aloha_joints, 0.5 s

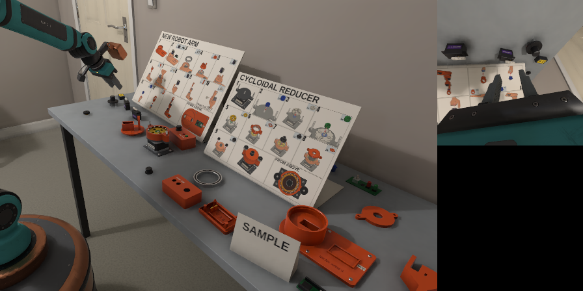R joints -7 -8 122 -16 30 24, 674 40 119, 60 -7 -80, 10 99 -1, 38. Camera -304 -900 508, 81 36 -45, 43 -90 5
[-0.115, -0.138, 2.135, -0.278, 0.525, 0.413, 0.34]

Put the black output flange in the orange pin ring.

[-0.257, -0.034, 2.092, -0.495, 0.522, 0.762, 0.34]
